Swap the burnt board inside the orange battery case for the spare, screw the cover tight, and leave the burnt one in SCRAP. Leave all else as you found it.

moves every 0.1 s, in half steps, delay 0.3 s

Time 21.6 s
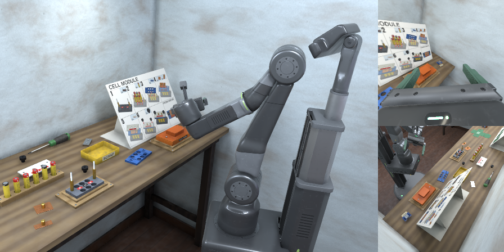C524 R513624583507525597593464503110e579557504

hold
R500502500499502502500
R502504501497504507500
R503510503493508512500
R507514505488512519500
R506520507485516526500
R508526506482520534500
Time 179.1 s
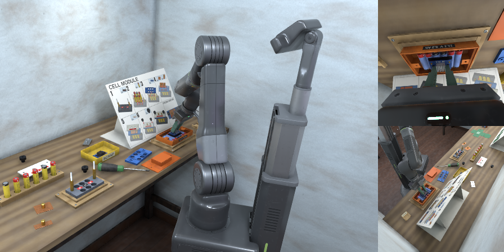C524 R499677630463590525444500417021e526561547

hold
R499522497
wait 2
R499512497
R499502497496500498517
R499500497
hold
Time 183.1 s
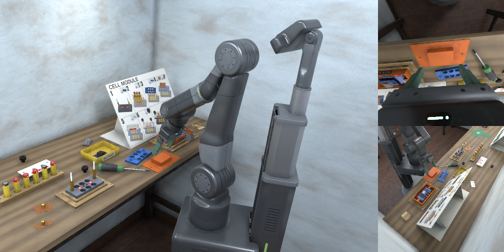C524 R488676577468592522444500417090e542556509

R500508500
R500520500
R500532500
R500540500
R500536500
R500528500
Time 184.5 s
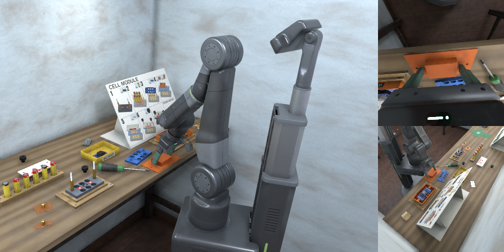C524 R487687577468592522444500417090e531556518

hold
hold
hold
hold
R500496500500500500496
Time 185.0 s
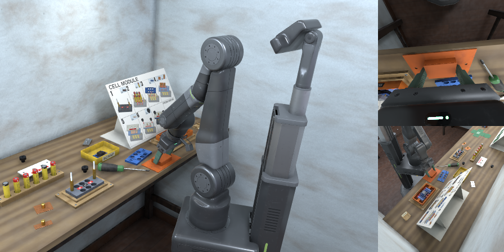C524 R488687577468592522444500417071e531556518

R500488500
R500474500
R501462498
R500446500
R500438504
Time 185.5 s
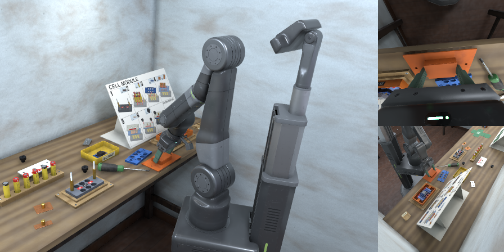C524 R488685577468592522444500417072e533556517

R504442521
R507452540
R512470565
R516484587
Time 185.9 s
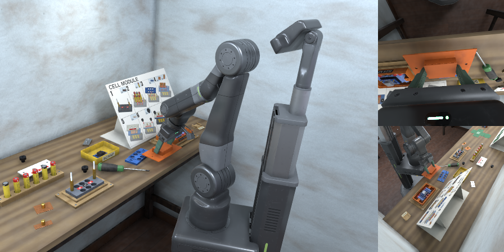C524 R488673578468592522444500417072e542556508

R520496603
R524502611
R524504611
R522502609
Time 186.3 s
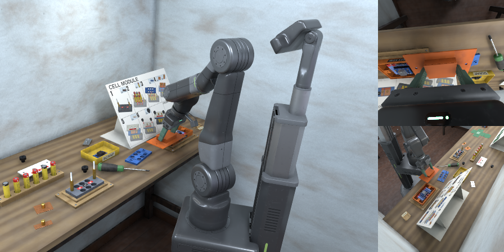C524 R491667594467592522444500417072e538556511

R521502597
R519502581
R512500555
R506500533
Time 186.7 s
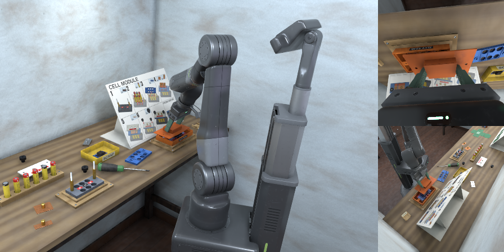C524 R497668619468592522444500417072e529557531

R503498514
hold
hold
hold
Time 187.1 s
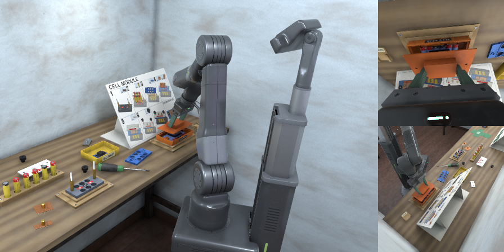C524 R499668630468592522444500417072e527560542

hold
hold
R500498496
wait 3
R500508500
